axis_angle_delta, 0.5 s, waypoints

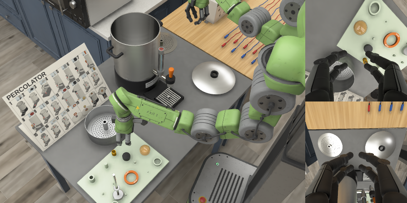R 494 -369 270, 0 0 -100, -97 26 0, 12, tips 19 -14 146, 18 14 147, -18 14 147, -18 -14 146. L 524 272 112, 0 0 -100, -34 94 0, 44, tips 19 30 147, 18 -30 146, -18 -30 147, -18 30 147. Base. Camera 137 813 1256, 26 -53 -81, -89 -45 1

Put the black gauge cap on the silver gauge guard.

right position: 0.0 0.1 0.0; thumb: 0.0 0.0 0.0; index: 0.0 0.0 0.0; middle: 0.0 0.0 0.0
left position: -0.4 4.9 -5.4; rotation: 0.02 0.03 -1.00 9.5; gripper: 4.4; thumb: 0.0 0.0 0.0; index: 0.0 0.0 0.0; middle: 0.0 0.0 0.0; ring: 0.0 0.0 0.0
base: 0.0 0.0 0.0
